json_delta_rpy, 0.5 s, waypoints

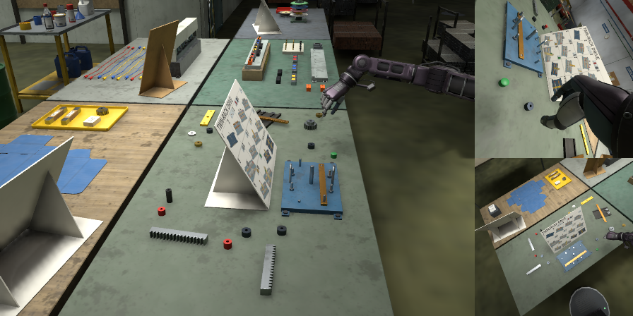R 594 -403 136, 28 -9 -95, 57 81 9, 20, tips 13 16 105, 13 62 105, 5 37 62, -9 34 55, -18 33 50. Base. Camera 504 1126 739, 24 -85 -46, -96 -27 -2

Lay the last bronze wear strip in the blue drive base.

{"arm": {"position": {"x": -3.4, "y": 5.2, "z": 4.3}, "rotation": {"roll": -0.4, "pitch": -0.3, "yaw": 0.0}, "thumb": {"thumb_x": -0.2, "thumb_y": -0.4, "thumb_z": 0.0}, "index": {"index_x": -0.5, "index_y": -0.2, "index_z": -0.1}, "middle": {"middle_x": -0.4, "middle_y": 0.1, "middle_z": 0.3}, "ring": {"ring_x": 0.0, "ring_y": 0.0, "ring_z": -0.1}, "little": {"little_x": 0.3, "little_y": 0.0, "little_z": 0.2}}, "base": {"forward": 17.7, "left": -50.5, "turn_left": 2.5}}
